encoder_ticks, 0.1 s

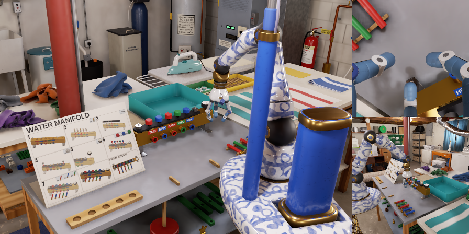R joints -1 21 11 110 -4 48 -36, 479 75 148, 2 2 -100, 66 75 3, 45, tips 0 -30 146, 27 15 146, -26 15 146. Torso joints 579. Base. Camera -983 645 856, 88 -23 -41, -24 -97 2
2042,2284,2170,3302,2007,2598,1642,45,0,-30,146,27,15,146,-26,15,146,579,0,0,2048

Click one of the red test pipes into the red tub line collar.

2045,2267,2128,3416,2013,2507,1748,45,0,-30,147,26,15,146,-26,15,146,579,0,0,2048
